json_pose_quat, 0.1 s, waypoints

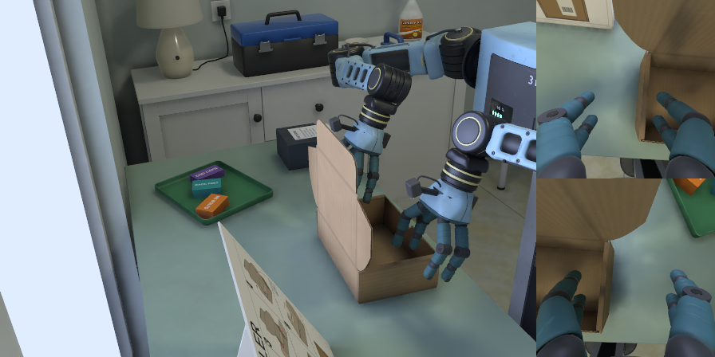R 415 -146 99, 42 -3 -91, -5 -100 1, 112, tips 19 -66 131, 19 66 131, -19 66 131, -19 -66 131. L 430 147 100, 41 -1 -91, -5 -100 -1, 80, tips 19 48 131, 19 -48 131, -19 -48 131, -19 47 131. Base. Camera 917 782 661, -30 -84 -46, -93 36 -6
{"right": {"position": [0.415, -0.146, 0.099], "rotation": [0.009, 0.976, -0.023, 0.214], "gripper": 0.112, "thumb": [0.019, -0.066, 0.131], "index": [0.019, 0.066, 0.131], "middle": [-0.019, 0.066, 0.131], "ring": [-0.019, -0.066, 0.131]}, "left": {"position": [0.430, 0.147, 0.100], "rotation": [0.000, -0.977, 0.024, -0.210], "gripper": 0.080, "thumb": [0.019, 0.048, 0.131], "index": [0.019, -0.048, 0.131], "middle": [-0.019, -0.048, 0.131], "ring": [-0.019, 0.047, 0.131]}, "base": [0.000, 0.000, 0.000]}

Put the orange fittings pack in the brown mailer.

{"right": {"position": [0.415, -0.149, 0.097], "rotation": [0.008, 0.977, -0.023, 0.214], "thumb": [0.019, -0.066, 0.132], "ring": [-0.019, -0.067, 0.131]}, "left": {"position": [0.430, 0.145, 0.101], "rotation": [-0.001, -0.977, 0.022, -0.210], "thumb": [0.019, 0.047, 0.131], "middle": [-0.019, -0.047, 0.131]}, "base": [0.000, -0.049, 0.075]}
